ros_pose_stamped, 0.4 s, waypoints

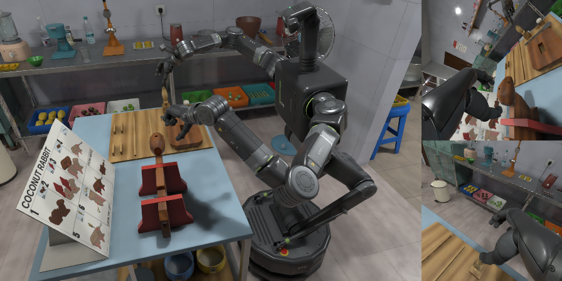R 594 -453 190, 43 5 -90, 28 -96 8, 68, tips 15 5 124, 24 88 125, 6 88 125, -10 40 66, -21 40 59. L 571 144 247, 44 -18 -88, -32 88 -34, 53, tips 16 -17 124, 23 -87 126, 6 -83 125, -10 -40 64, -21 -39 58. Base. Camera 593 939 772, -15 -80 -59, -98 19 -1
right_pose: {position: {x: 0.5936, y: -0.4533, z: 0.1905}, orientation: {x: 0.964, y: 0.145, z: 0.223, w: 0.006}}
right_gripper: {position: 0.0677}
right_thumb: {thumb_x: 0.0149, thumb_y: 0.0051, thumb_z: 0.1241}
right_index: {index_x: 0.0241, index_y: 0.0877, index_z: 0.1255}
right_middle: {middle_x: 0.0063, middle_y: 0.0879, middle_z: 0.1253}
right_ring: {ring_x: -0.0099, ring_y: 0.0402, ring_z: 0.0664}
right_little: {little_x: -0.0211, little_y: 0.0396, little_z: 0.0594}
left_pose: {position: {x: 0.5710, y: 0.1439, z: 0.2471}, orientation: {x: -0.198, y: 0.949, z: -0.137, w: 0.205}}
left_gripper: {position: 0.0531}
left_thumb: {thumb_x: 0.0157, thumb_y: -0.0168, thumb_z: 0.1245}
left_index: {index_x: 0.0232, index_y: -0.0866, index_z: 0.1263}
left_middle: {middle_x: 0.0065, middle_y: -0.0833, middle_z: 0.1248}
left_ring: {ring_x: -0.0101, ring_y: -0.0400, ring_z: 0.0642}
left_little: {little_x: -0.0214, little_y: -0.0389, little_z: 0.0581}
base: {forward: 0.0000, left: 0.0000, turn_left: 0.000}

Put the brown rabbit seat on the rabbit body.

right_pose: {position: {x: 0.5934, y: -0.4538, z: 0.1905}, orientation: {x: 0.964, y: 0.145, z: 0.224, w: 0.006}}
right_thumb: {thumb_x: 0.0145, thumb_y: 0.0047, thumb_z: 0.1241}
right_index: {index_x: 0.0241, index_y: 0.0875, index_z: 0.1255}
right_middle: {middle_x: 0.0063, middle_y: 0.0878, middle_z: 0.1253}
right_ring: {ring_x: -0.0099, ring_y: 0.0399, ring_z: 0.0656}
right_little: {little_x: -0.0208, little_y: 0.0396, little_z: 0.0595}
left_pose: {position: {x: 0.5420, y: -0.0027, z: 0.2157}, orientation: {x: -0.403, y: 0.910, z: -0.073, w: 0.057}}
left_gripper: {position: 0.0714}
left_thumb: {thumb_x: 0.0153, thumb_y: -0.0038, thumb_z: 0.1246}
left_index: {index_x: 0.0235, index_y: -0.0899, index_z: 0.1258}
left_middle: {middle_x: 0.0065, middle_y: -0.0903, middle_z: 0.1254}
left_ring: {ring_x: -0.0097, ring_y: -0.0400, ring_z: 0.0659}
left_little: {little_x: -0.0213, little_y: -0.0393, little_z: 0.0597}
base: {forward: 0.0001, left: -0.0001, turn_left: 0.000}
